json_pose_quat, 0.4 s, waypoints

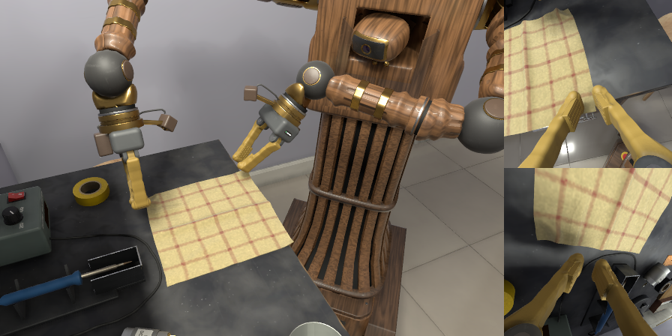R 599 -326 803, 31 31 -90, 61 66 43, 14. L 411 -209 786, 46 -50 -73, -74 -68 0, 14. Camera 997 23 1261, -74 -27 -62, -36 93 2
{"right": {"position": [0.599, -0.326, 0.803], "rotation": [0.089, 0.356, 0.908, 0.203], "gripper": 0.014}, "left": {"position": [0.411, -0.209, 0.786], "rotation": [0.147, 0.851, -0.375, 0.337], "gripper": 0.014}}

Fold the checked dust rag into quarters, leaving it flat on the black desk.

{"right": {"position": [0.612, -0.282, 0.800], "rotation": [0.130, 0.380, 0.916, 0.020]}, "left": {"position": [0.464, -0.166, 0.800], "rotation": [0.145, 0.854, -0.368, 0.337]}}
